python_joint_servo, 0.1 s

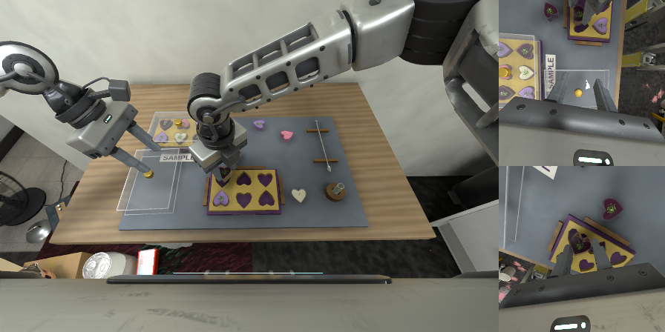R joints 97 0 -114 96 -85 66 -130, 349 60 71, 0 -1 -100, 68 -73 0, 36. L joints 92 73 -102 121 -73 67 -57, 345 219 135, -7 -42 -91, -99 16 1, 46. Torso joints 436. Base. Head 0 58. Camera 109 1 475, 53 0 -85, 0 -100 0
right.servo_j([1.692, -0.005, -1.992, 1.672, -1.479, 1.147, -2.262])
right.gripper.move(0.036)
left.servo_j([1.607, 1.278, -1.777, 2.108, -1.279, 1.168, -0.999])
left.gripper.move(0.046)
torso.move(0.436)
base.move(0.000, 0.000, 0.000)
head.move(-0.001, 1.013)

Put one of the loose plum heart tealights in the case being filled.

right.servo_j([1.661, -0.028, -1.998, 1.648, -1.505, 1.140, -2.264])
right.gripper.move(0.034)
left.servo_j([1.598, 1.277, -1.782, 2.105, -1.285, 1.157, -1.004])
torso.move(0.441)
